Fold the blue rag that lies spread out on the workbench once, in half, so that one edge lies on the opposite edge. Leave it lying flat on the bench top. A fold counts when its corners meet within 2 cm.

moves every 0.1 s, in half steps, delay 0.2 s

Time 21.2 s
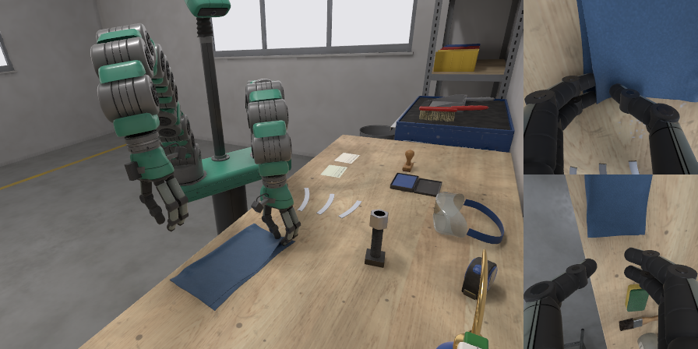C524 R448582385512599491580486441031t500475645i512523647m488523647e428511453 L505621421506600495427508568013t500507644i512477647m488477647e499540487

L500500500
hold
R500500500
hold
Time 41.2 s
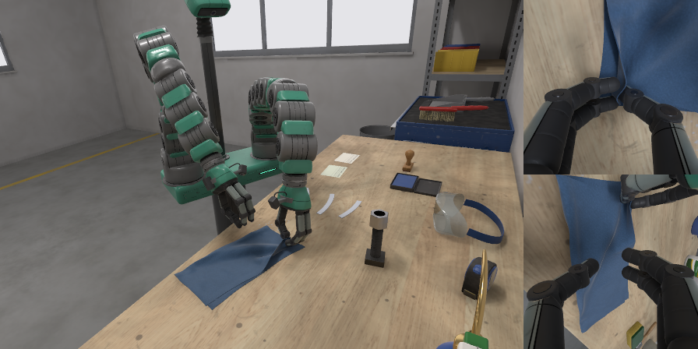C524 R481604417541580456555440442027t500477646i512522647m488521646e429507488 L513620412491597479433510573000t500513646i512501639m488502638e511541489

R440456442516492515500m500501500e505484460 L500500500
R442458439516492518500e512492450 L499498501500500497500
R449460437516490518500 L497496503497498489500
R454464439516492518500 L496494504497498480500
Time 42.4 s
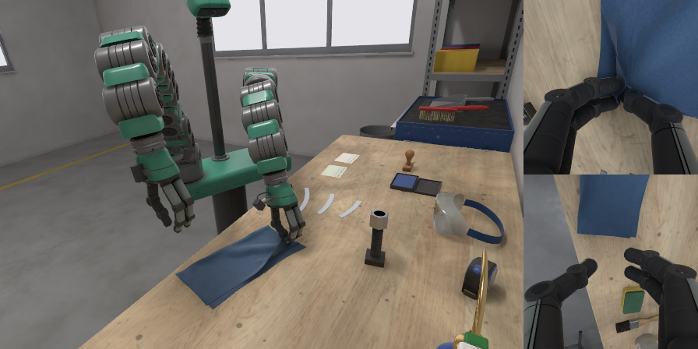C524 R451582383514599490579483441030t500476646i512523647m488523646e429510454 L512619414519594473438533571000t500513646i512501639m488502638e499534493

R499498499
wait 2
Li500492504m500492504
hold
Li500492504m500492504
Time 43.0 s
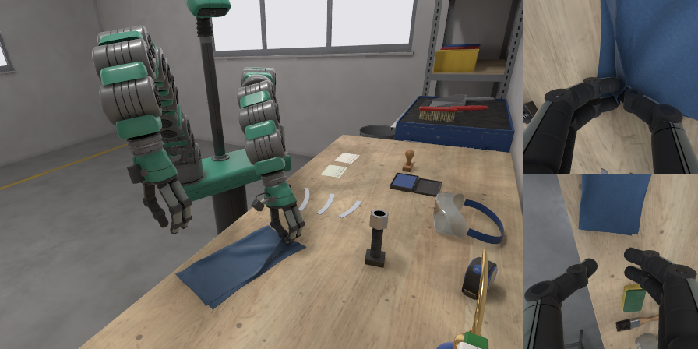C524 R450583383512599491579485441030t500476646i512523647m488523646e429513451 L512619414520594473438534571000t500513646i512501639m488502638e498534493

Li500492504m500492504
Li500492503m500492503
Li500492502m500492503
Li500493501m500492502
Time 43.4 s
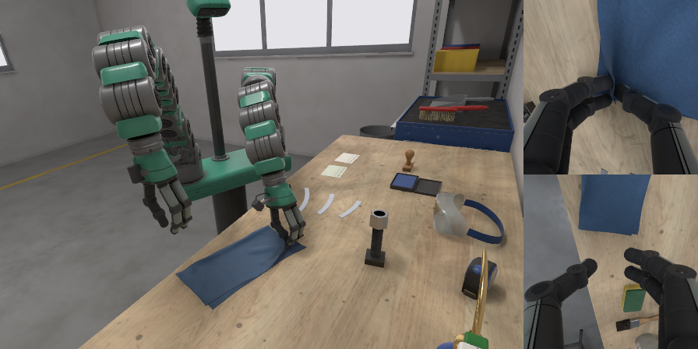C524 R450583383513599491579484441030t500476646i512523647m488523646e429513451 L512619414520594473438534571001t500511646i512492644m488493643e498534493

Li500493502m500493502
Li500493501m500493501
Li500493501m500494501
Li500494501m500494501
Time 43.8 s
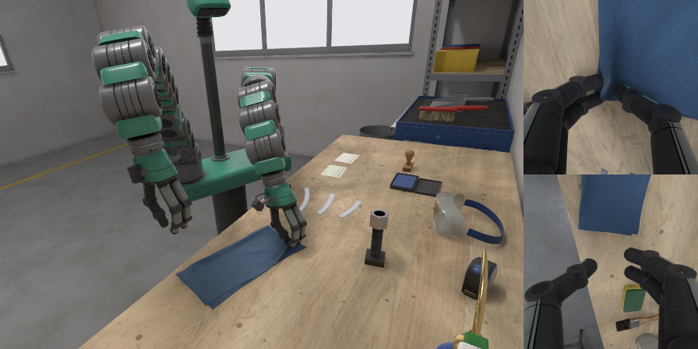C524 R450582383513599491579484441030t500476646i512523647m488523646e429513451 L512619414520594473438534571010t500511646i512483646m488484646e498534493

Li500494501m500494501
Li500494500m500494500
Li500494500m500494500
Li500494500m500494500
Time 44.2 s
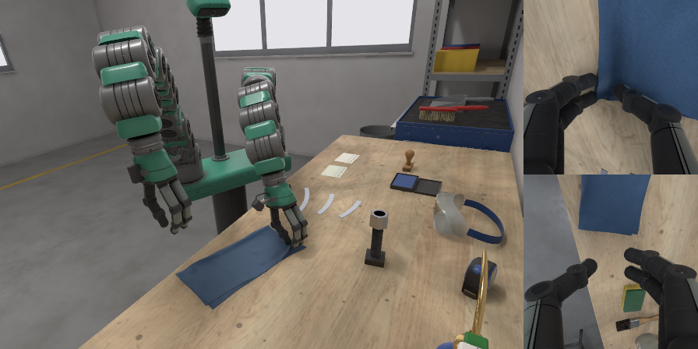C524 R450583383513599491579484441030t500476646i512523647m488523646e429513451 L512619414520594473438534571017t500511646i512476647m488477647e498534493

Li500494500m500494500
Li500494500m500494500
Li500494500m500494500
L500494500i500494500m500494500
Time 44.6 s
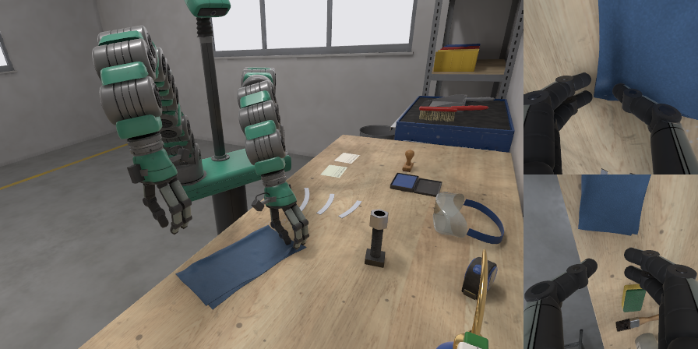C524 R450583383513599491579484441030t500476646i512523647m488523646e429513451 L512619414520594473438534571025t500511646i512468647m488469647e498534493

L499486501i500494499m500494499
L499476501m500494499
L499466501
L496456507503494503500m500498500
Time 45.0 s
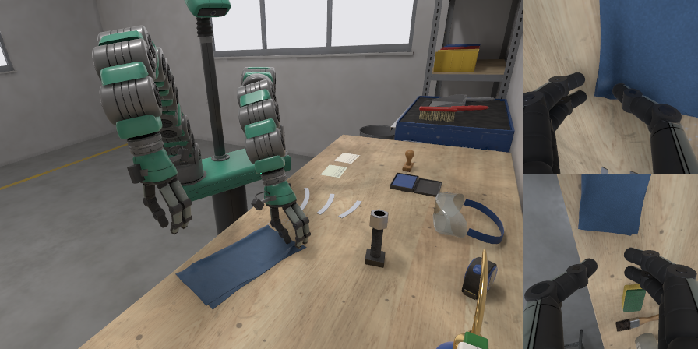C524 R451583383513599491579484441030t500476646i512523647m488523646e429513451 L512618414520594473438534571031t500511646i512462647m488463647e498533494

L492448517506490506500i500499500
L491440524509486505500
L488430527511484508500
L485424527511482508500
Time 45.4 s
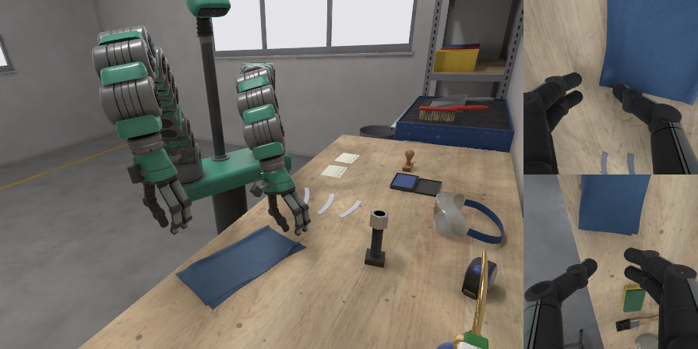C524 R450583383513599491579484441030t500476646i512523647m488523646e429513451 L511609416519595475435531569034t500511646i512460647m488459647e497529495

L486426529513482507500
L489436526511484508500
L492450520510488507500
L496474510
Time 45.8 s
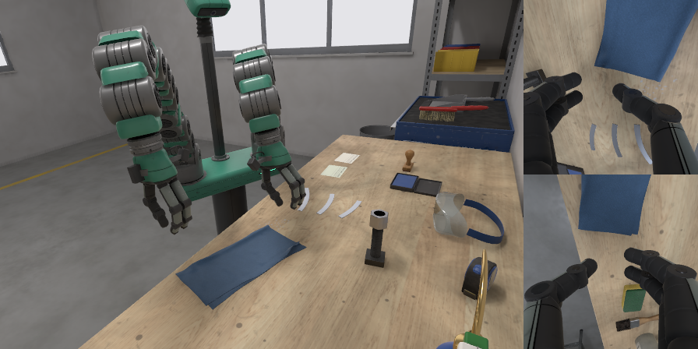C524 R450582383513599491579484441030t500476646i512523647m488523646e429513451 L508593422516597484425523562035t500511646i512459647m488459647e496524496

hold
L500502500503498500500
hold
hold
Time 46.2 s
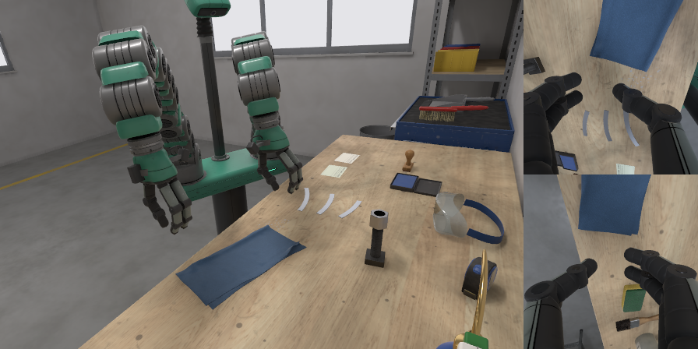C524 R451583383513599491579484441030t500476646i512523647m488523646e429513451 L507586425514598489421518559035t500511646i512459647m488459647e495524495

L503510494497510503500t500505500i500502500m500502500
L505520489497520506500i500508500m500508500
L507530484499526507500i500512500m500512500
L508542480497528509500i500512500m500512500
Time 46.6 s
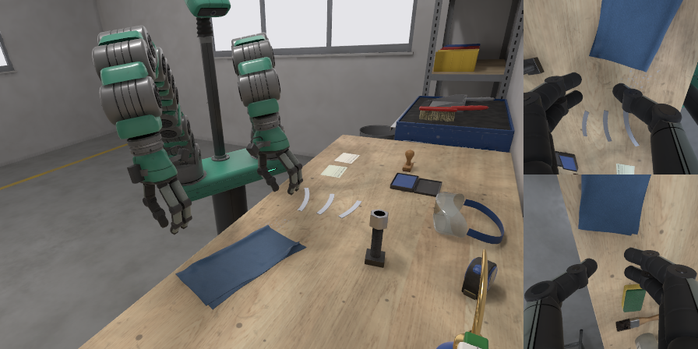C524 R450583383513599491579484441030t500476646i512523647m488523646e429513451 L507587425513599489422517561035t500512646i512459647m488459647e496524495

L510554479499526510500i500512500m500512500
L511564477500524511500i500512500m500512500
L509574476502518510500i500512500m500512500
L510576479503508508500t500498499i500501500m500501500
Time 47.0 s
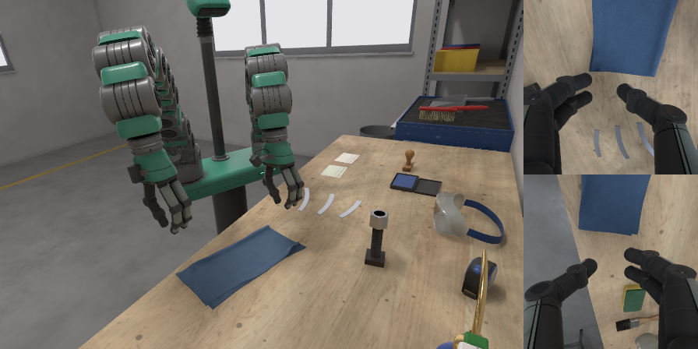C524 R451582383513599491579484441030t500476646i512523647m488523646e429513451 L508596421504599487434513574026t500516646i512473647m488472647e502528493

L508568486507502507500t500494497i500502498m500502498e509564470
L505548491506500506500t500501500i500501500m500501500e505554474
L501524496t500498499i500505499m500505499
L501508499t500495498i500507499m500507499
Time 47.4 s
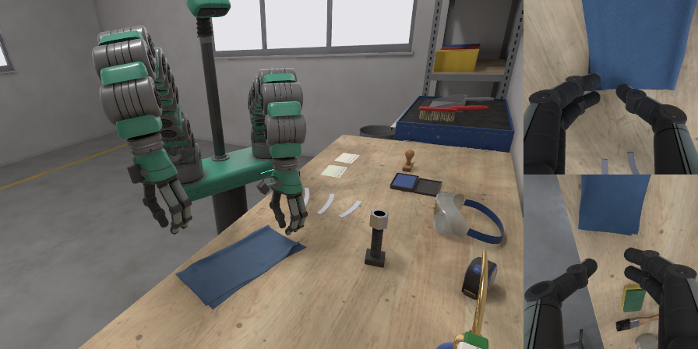C524 R450583383513599491579484441030t500476646i512523647m488523646e429513451 L510611416497599490440506580016t500513645i512480646m488480646e506541486

L501500501500500500500t500491496i500509497m500509497
Lt500494497i500506498m500506498
L501500499t500508503i500498502m500498502
L503506497501500499500
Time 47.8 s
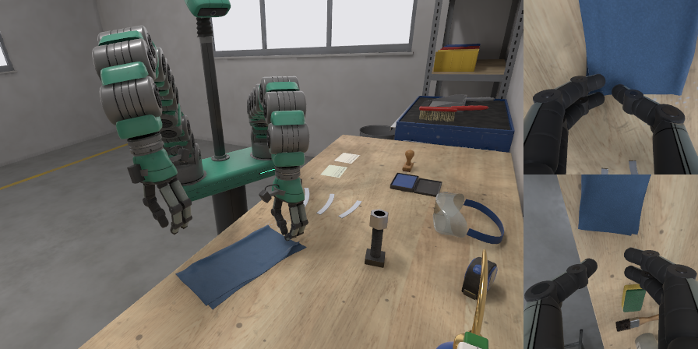C524 R450583383513599491579484441030t500476646i512523647m488523646e429513451 L510614416496599491440505580001t500507642i512489644m488489644e506544485

L504514496503500500500i500496502
L506520494506500500500
L506522494e508534483
L501520493503500500500e511522488
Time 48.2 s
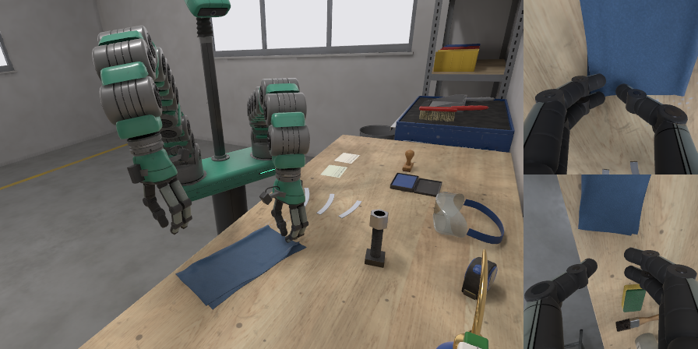C524 R450582383513599491579484441030t500476646i512523647m488523646e429513451 L511616415496600492440504580012t500515645i512486646m488486647e507546483

L503516497503500500500e511516491
L503512497e510514493
L499506499501500501500e510510496
L500504500
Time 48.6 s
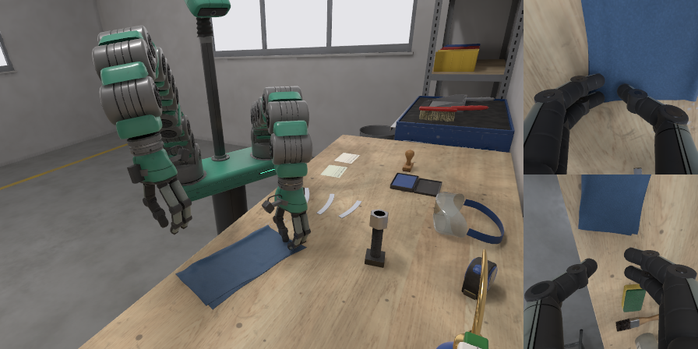C524 R450583383513599491579484441030t500476646i512523647m488523646e429513451 L512620414496600495440502580014t500516645i512485647m488486647e508553480

hold
L500504500m500499500
Lm500498500
Li500505500m500506499
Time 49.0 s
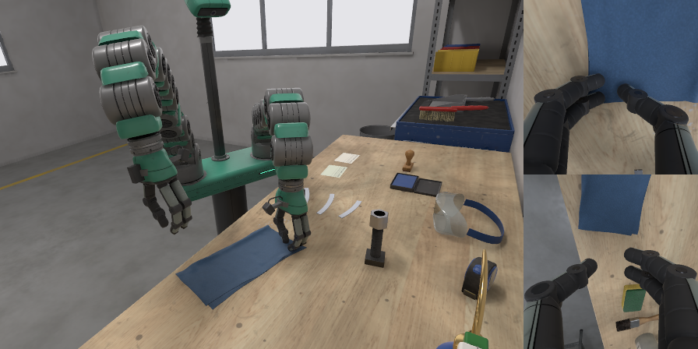C524 R451582383513599491579484441030t500476646i512523647m488523646e429513451 L512620414496600495440501580013t500516645i512485647m488486646e510554480

Li500507498m500506499
Li500508497m500506498
Li500508497m500507498
Li500506498m500506498
Lm500505499
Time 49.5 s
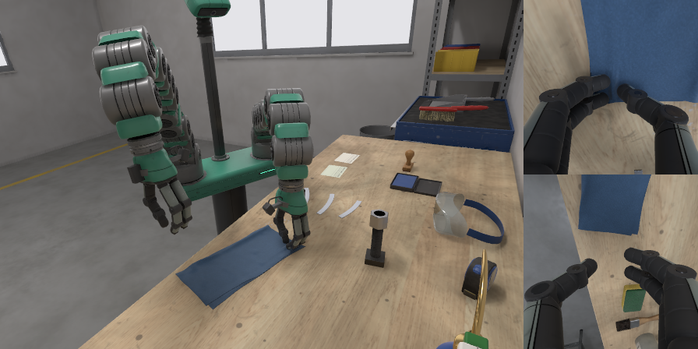C524 R451582383513599491579484441030t500476646i512523647m488523646e429513451 L512621414496600496440501580007t500516645i512492644m488492644e510554480

hold
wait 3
L500498500
L500494500
L500488500497500500500
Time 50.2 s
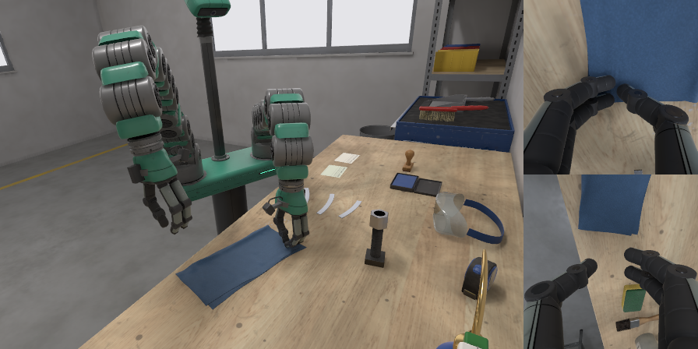C524 R451582383513599491579484441030t500476646i512523647m488523646e429513451 L512621414495600496440501580001t500516645i512497643m488497643e510554480

L499486501
L497486503499500499500
L499490501499500499500
hold
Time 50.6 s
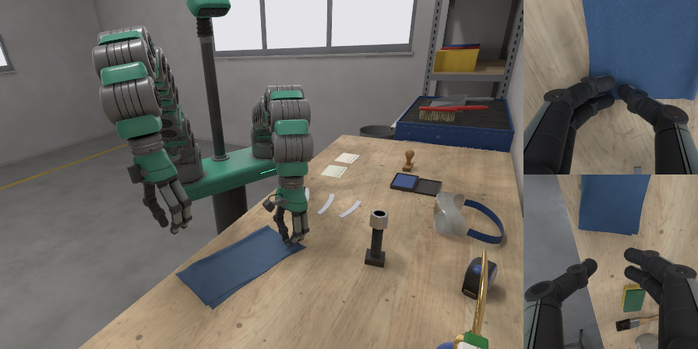C524 R451583383513599491579484441030t500476646i512523647m488523646e429513451 L512618414496600494440502580002t500516645i512497643m488497643e509550481

hold
L500500500
hold
L499496501i500488503m500487503
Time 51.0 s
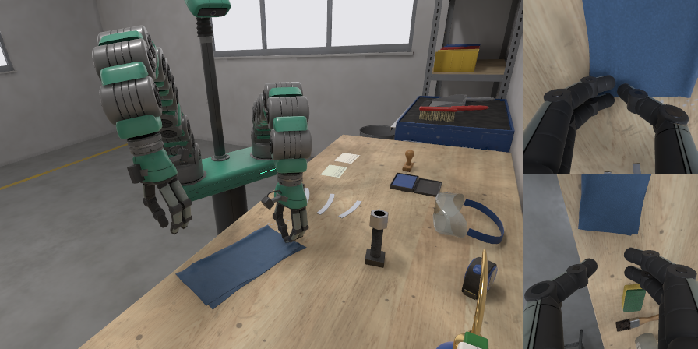C524 R450583383513599491579484441030t500476646i512523647m488523646e429513451 L512617414496600494440503580002t500516645i512497643m488497643e509549481

L496480504497500497500t500506500i500482503m500482503
L492458511493500496500t500508500i500482503m500482503
L483434520491500495500t500507500
L479422530493496493500
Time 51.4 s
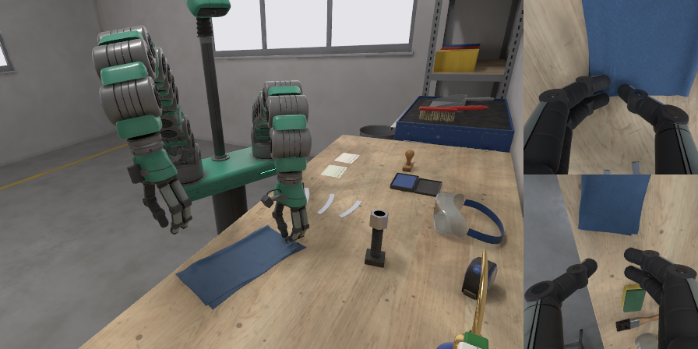C524 R451583383513599491579484441030t500476646i512523647m488523646e429513451 L511616415497600493440504580012t500518645i512488645m488488645e509547482

L475422534496486490500
L472426540498478490500
L470434540498472490500m500499500
L474446536501470490500
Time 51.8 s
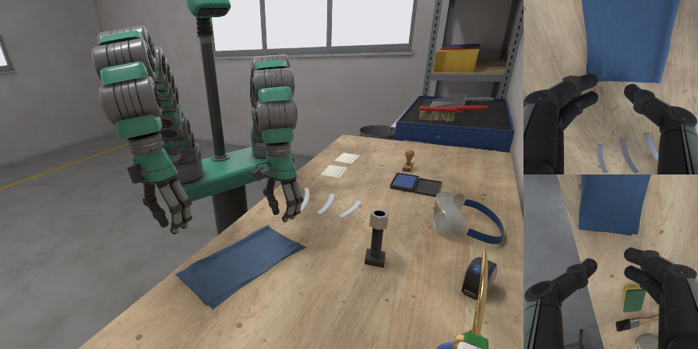C524 R450583383513599491579484441030t500476646i512523647m488523646e429513451 L506598421504599487435512575030t500524645i512477647m488477647e501525495

L478458529503474491500
L485470521501480493500
L490484510500488497500
hold
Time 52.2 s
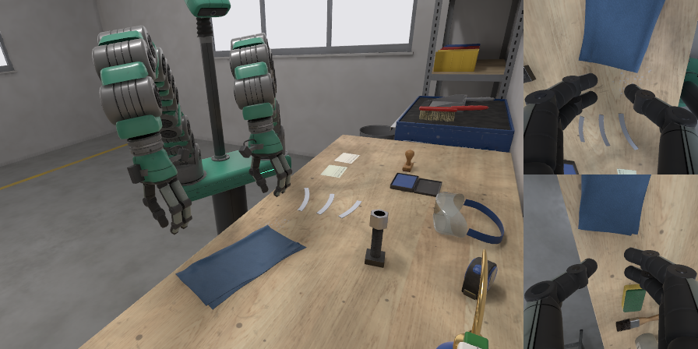C524 R450583383513599491579484441030t500476646i512523647m488523646e429513451 L502588428512599489424516563030t500524645i512477647m488477647e496519499

hold
hold
hold
hold
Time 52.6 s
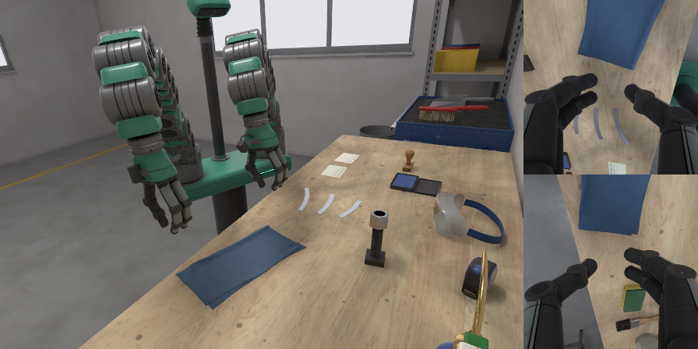C524 R451583383513599491579484441030t500476646i512523647m488523646e429513451 L501586430514598489421518558030t500524645i512477647m488477647e494518500

hold
hold
hold
hold
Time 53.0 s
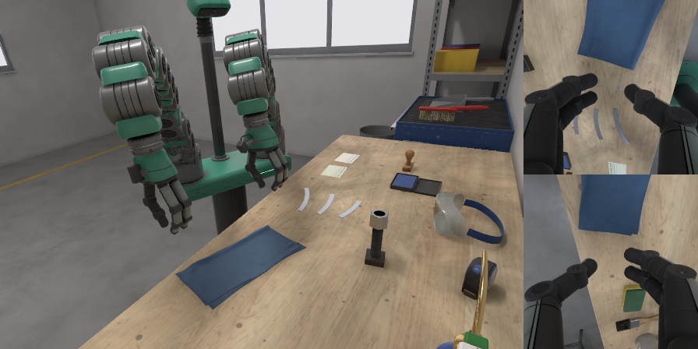C524 R451583383513599491579484441030t500476646i512523647m488523646e429513451 L501586430514598489421517558030t500524645i512477647m488477647e494518500

hold
hold
hold
hold
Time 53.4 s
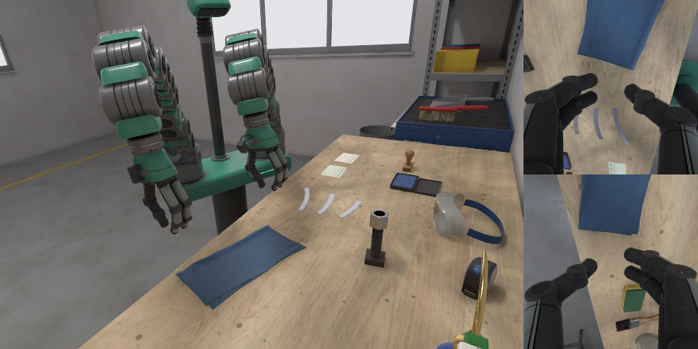C524 R451583383513599491579484441030t500476646i512523647m488523646e429513451 L501586430514598489421517558030t500524645i512477647m488477647e494518500

done
